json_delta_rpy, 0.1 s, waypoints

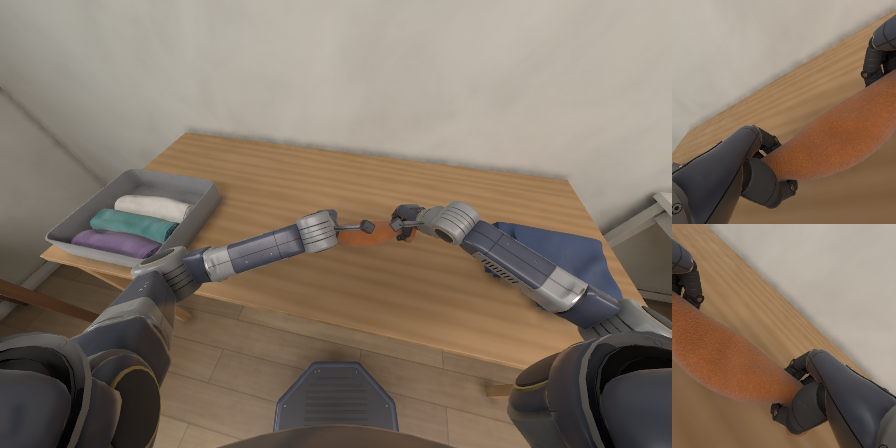R 507 -187 881, 6 10 -99, 99 12 7, 25, tips 15 28 124, 21 68 126, 4 68 125, -13 64 121, -28 66 109. L 489 7 881, 7 -9 -99, -100 -4 -6, 23, tips 16 -29 125, 21 -67 126, 4 -67 125, -12 -62 122, -28 -64 109. Base. Head 0 52. Camera 109 -1 1425, 62 0 -79, 0 -100 0

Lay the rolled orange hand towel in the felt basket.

{"right": {"position": {"x": -0.2, "y": -0.5, "z": 1.9}, "rotation": {"roll": 0.0, "pitch": -0.2, "yaw": 0.0}, "grip": 0.24, "thumb": {"thumb_x": 0.0, "thumb_y": 0.0, "thumb_z": 1.0}, "index": {"index_x": 0.0, "index_y": -1.9, "index_z": -0.7}, "middle": {"middle_x": 0.0, "middle_y": 0.0, "middle_z": 1.0}, "ring": {"ring_x": 0.0, "ring_y": -0.8, "ring_z": -0.2}, "little": {"little_x": 0.1, "little_y": 0.3, "little_z": 0.0}}, "left": {"position": {"x": 1.7, "y": -0.2, "z": 3.0}, "grip": 0.23, "thumb": {"thumb_x": 0.0, "thumb_y": -0.8, "thumb_z": -0.1}, "index": {"index_x": -0.1, "index_y": 0.7, "index_z": -0.1}, "middle": {"middle_x": 0.0, "middle_y": 1.0, "middle_z": 1.0}, "ring": {"ring_x": 0.0, "ring_y": 1.3, "ring_z": -0.9}, "little": {"little_x": -0.1, "little_y": -0.1, "little_z": 0.0}}, "base": {"forward": -0.3, "left": -0.1, "turn_left": 0.0}, "head": {"pan": 0.1, "tilt": 0.0}}
